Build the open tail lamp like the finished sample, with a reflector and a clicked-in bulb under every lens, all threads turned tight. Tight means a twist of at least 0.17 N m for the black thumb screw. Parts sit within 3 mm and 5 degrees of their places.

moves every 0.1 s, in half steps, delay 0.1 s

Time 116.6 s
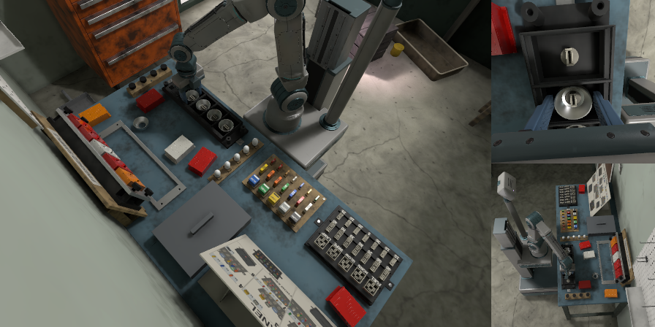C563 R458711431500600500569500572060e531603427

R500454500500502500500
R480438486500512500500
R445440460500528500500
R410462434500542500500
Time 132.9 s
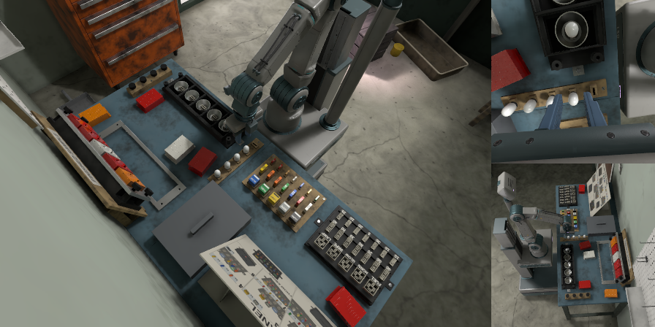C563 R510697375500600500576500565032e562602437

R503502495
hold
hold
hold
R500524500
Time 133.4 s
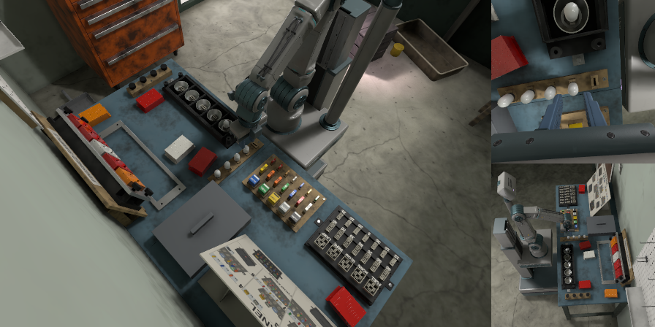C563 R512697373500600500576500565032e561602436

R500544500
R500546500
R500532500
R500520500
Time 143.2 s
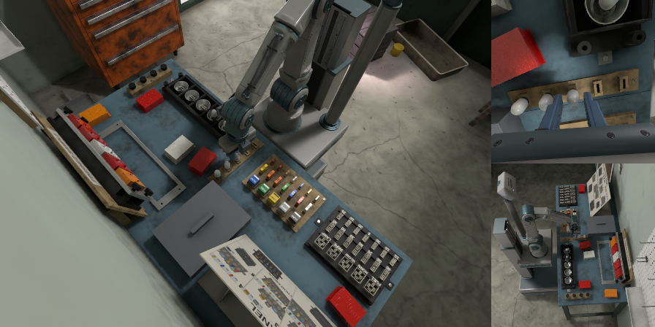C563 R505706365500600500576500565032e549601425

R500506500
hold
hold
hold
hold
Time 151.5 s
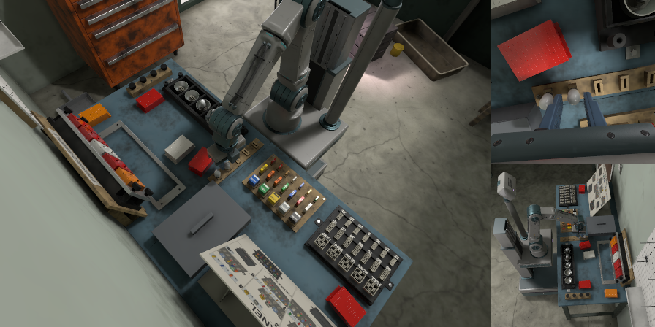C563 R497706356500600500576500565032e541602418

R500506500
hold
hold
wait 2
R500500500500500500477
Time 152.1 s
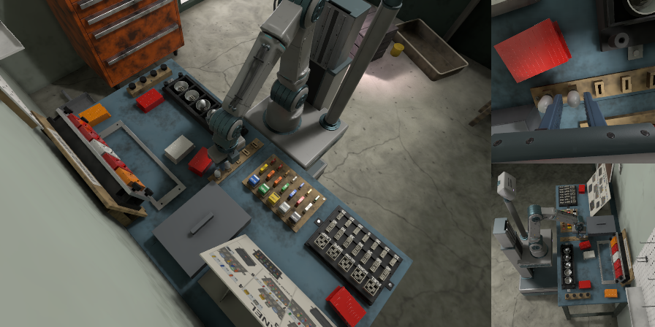C563 R497707356500600500576500565032e541602417

hold
hold
hold
R500482500
R500452500
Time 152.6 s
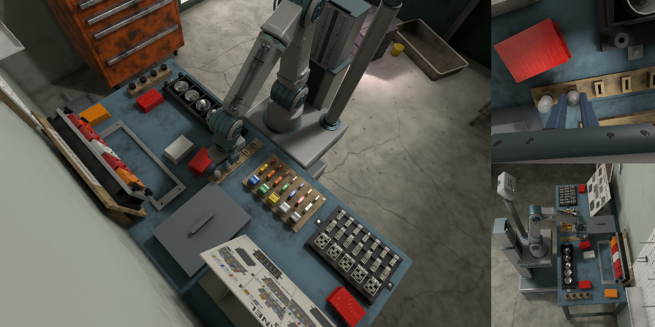C563 R497707356500600500576500565019e541602417

R495420507
R490398519
R476410549
R457446586
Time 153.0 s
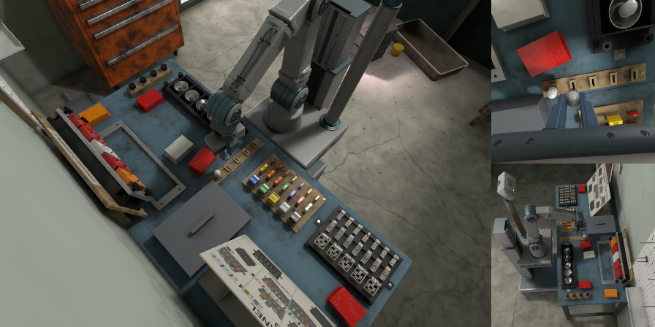C563 R496693358500600499576500565019e546601423

R444480613
R439496623
R440502624
R439504623
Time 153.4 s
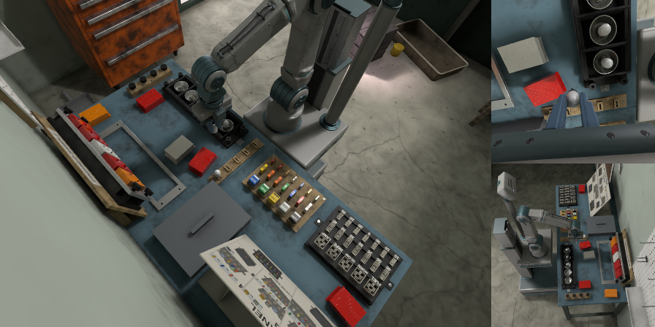C563 R484686381500600499576500565019e551601431

R439502623
R439502623
R437502624
R437502624
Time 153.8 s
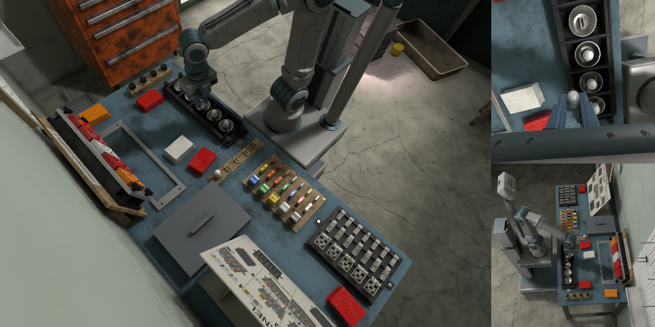C563 R471686406500600499576500565019e551601433

R442514614
R449538601
R463558571
R482568534
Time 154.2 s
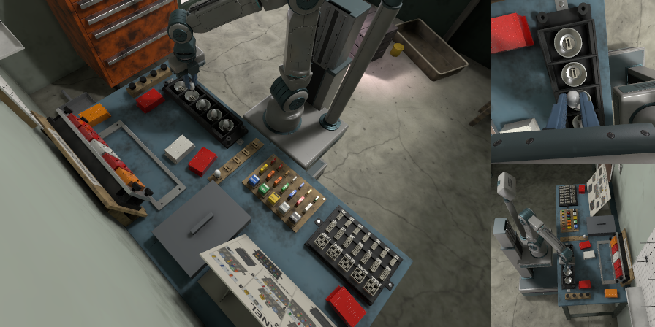C563 R460691429500600500576500565019e544601431

R495556507
hold
R500506500
hold
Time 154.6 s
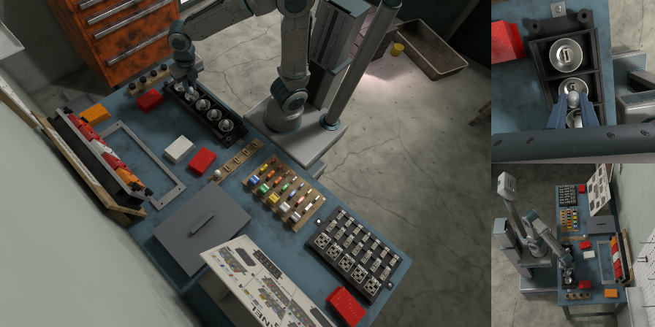C563 R458700431500600500576500565019e537602428

hold
hold
R500512500
R502522499
R502522499
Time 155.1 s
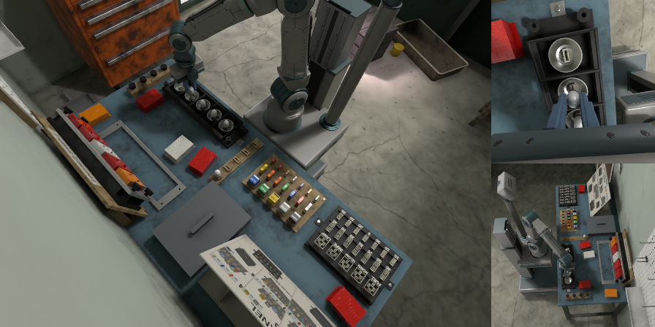C563 R459701431500600500576500565019e537602428

R500514500
R500508500
R499506498
R500504500
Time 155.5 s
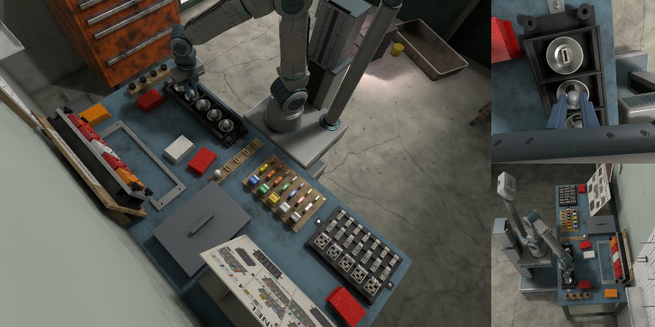C563 R459704431500600500576500565019e536602428

hold
hold
hold
R500506500
R500510500
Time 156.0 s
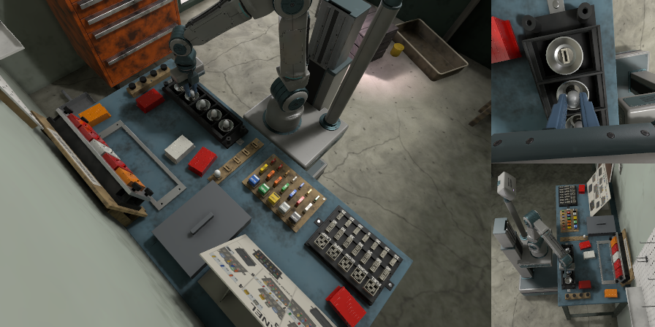C563 R459705431500600500576500565019e535602427

R500514500
R500518500
hold
hold
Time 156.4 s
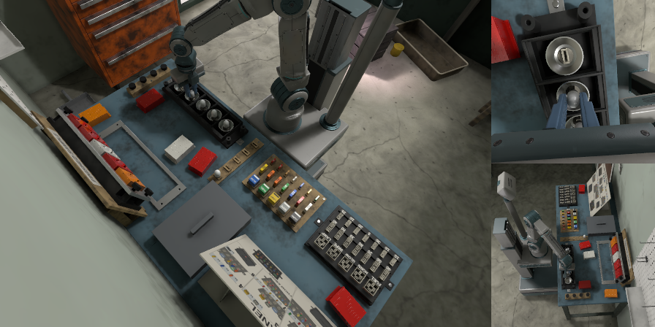C563 R459705431499600500576501565019e535602427

R500508500
R500500500
R500498500
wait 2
R500498500500500500513
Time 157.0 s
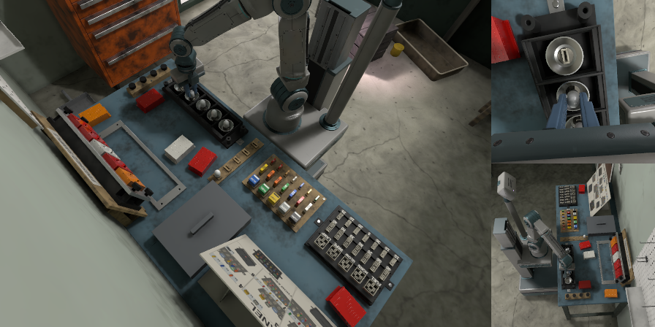C563 R459705431499600500576500565019e535602427

hold
hold
hold
R502484499
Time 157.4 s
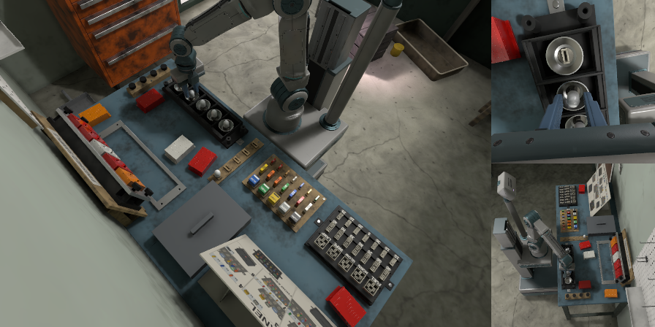C563 R459705431499600500576501565032e535602427

R500456497
R509440474
R523448431
R539470394
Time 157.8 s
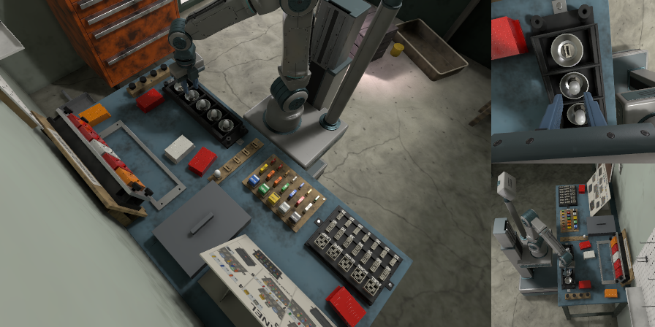C563 R460696427499600500576501565032e539602429

R544492376
R546504375
R545508373
R546508372
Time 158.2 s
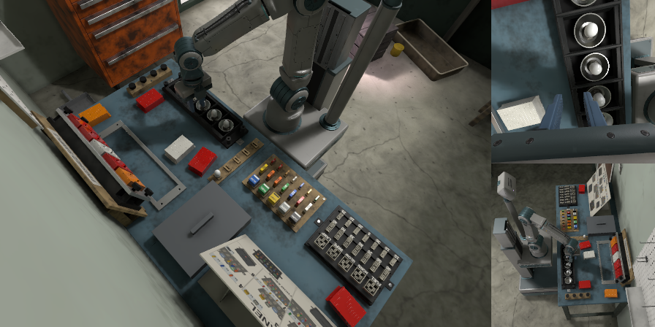C563 R469695402499600500576500565032e545601430

R546508372
R545508373
R545508373
R543508374
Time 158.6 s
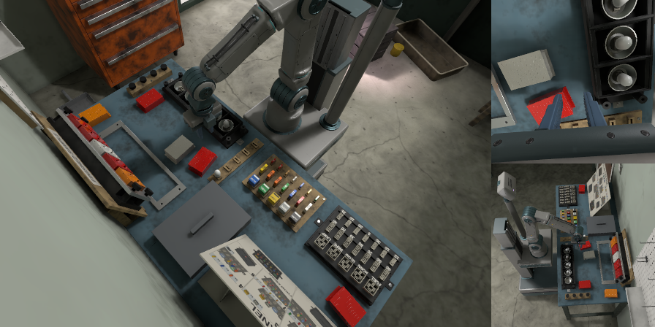C563 R479696376499600500576500565032e544601425

R541508379
R539506394
R531506413
R520502444
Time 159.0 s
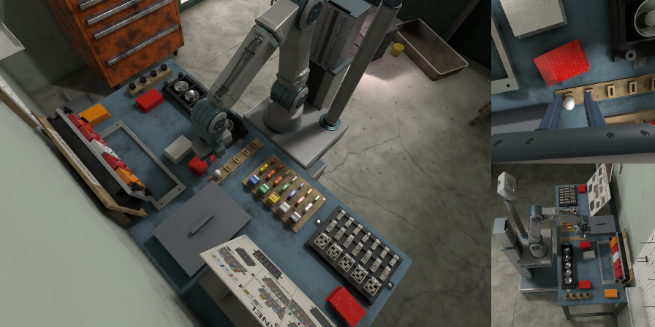C563 R486698355500600500576500565032e539603416

R509502474
R502500493500500500500
hold
R498500501
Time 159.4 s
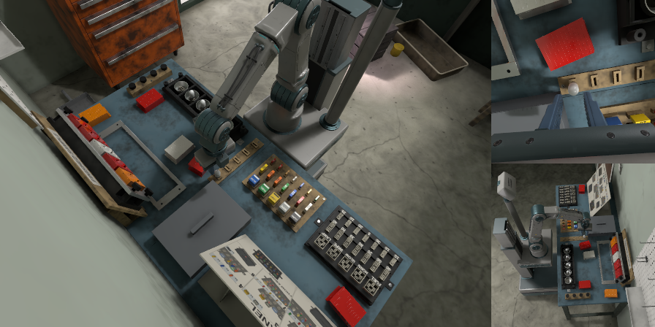C563 R489698348500600500576500565032e537604412

hold
hold
hold
R500522500
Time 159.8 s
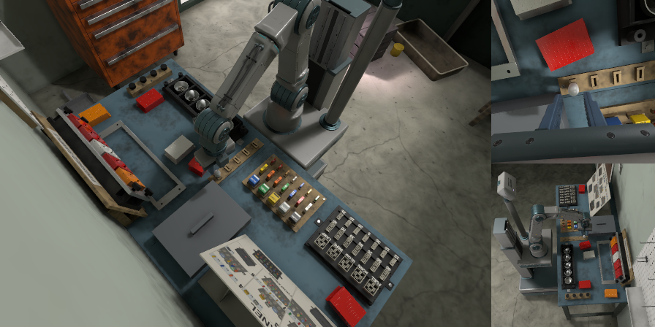C563 R489698348500600500576500565032e537604412

R500542503
R500546503
R501532502
R500518500
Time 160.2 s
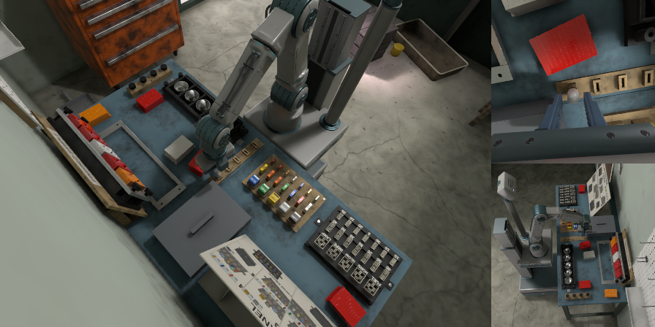C563 R489705348500600500576500565032e536604410

R500512500
R500506500
hold
R500500500
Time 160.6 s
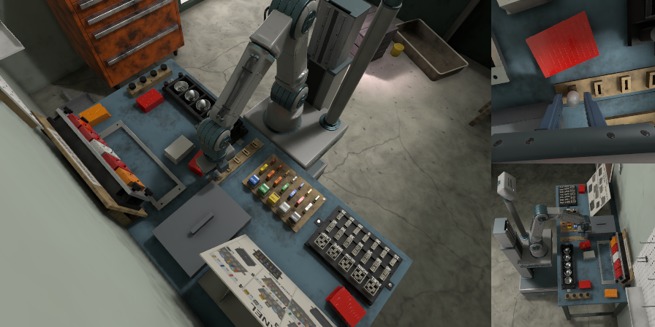C563 R489707348500600500576500565032e535605409

hold
hold
R500500500500500500477
hold
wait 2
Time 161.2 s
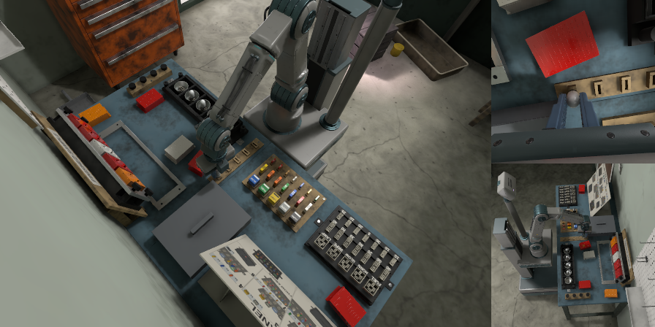C563 R489707348500600500576500565019e535605409

R500484500
R500458500
R497426505
R493402514
R481408540
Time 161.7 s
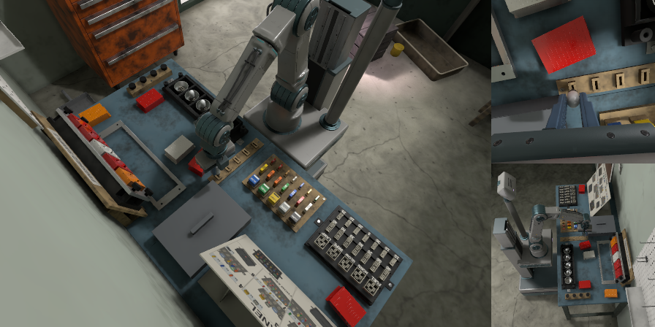C563 R489700348500600500576500565019e537604412

R465440577
R453476605
R450494618
R450500618
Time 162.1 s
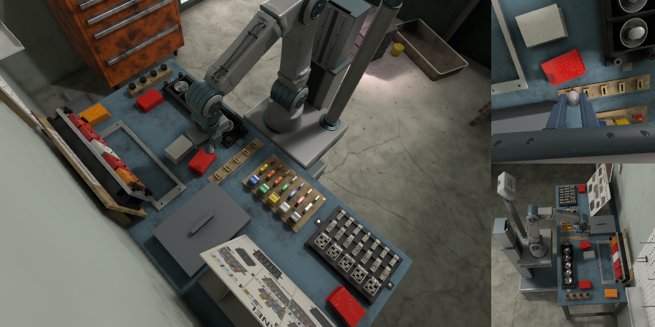C563 R483686362500600500576500565019e542602421

R448502618500500500500
R448502618
R448502618
R448502618
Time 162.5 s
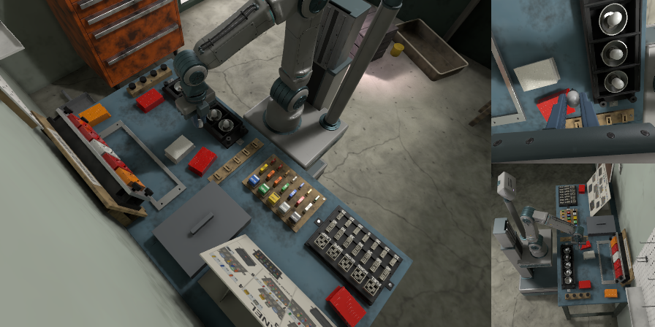C563 R472686386500600499576500565019e545601427

R448502618
R448502618
R449500616
R448502618502500499500
